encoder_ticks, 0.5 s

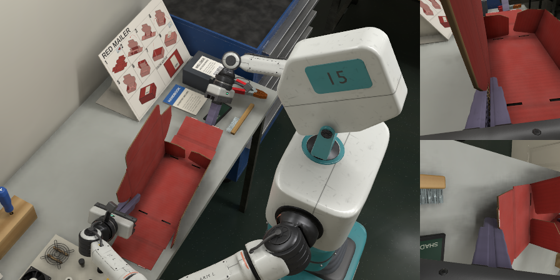R joints 40 52 -43 80 105 -80 19, 474 -229 29, -4 69 -72, 14 72 68, 0. L joints 60 44 -80 66 -34 59 -97, 541 118 47, 6 -90 -43, -100 -7 0, 3. Torso joints 392. Base. Camera -9 868 1477, 25 -58 -78, -89 -46 6
2502,2635,1561,2960,3239,1137,2266,0,2730,2546,1137,2796,1656,2715,940,3,392,0,0,2048

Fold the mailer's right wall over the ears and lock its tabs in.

2556,2568,1535,3039,3176,1151,2300,36,2762,2531,1085,2816,1623,2670,982,0,392,0,0,2048
